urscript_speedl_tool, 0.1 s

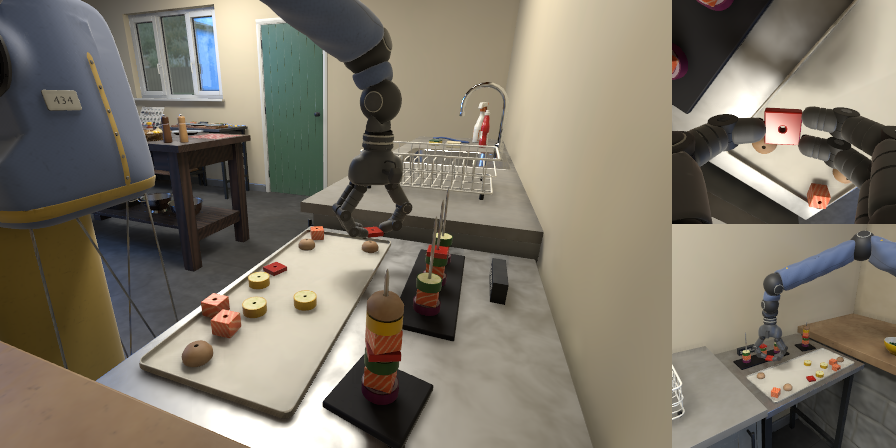R 78 267 688, -2 100 2, -95 -1 -30, 31, tips 0 -29 158, 15 25 160, -15 25 160. Camera 340, 0 34 94, 100 -1 0

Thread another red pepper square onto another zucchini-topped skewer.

speedl(in_tool([0.008, -0.065, -0.089, 0.04, -0.02, 1.21]), a=5)
rq_move(227)
set_thumb([0.000, 0.000, 0.000])
set_index([0.000, 0.000, 0.000])
set_middle([0.000, 0.000, 0.000])
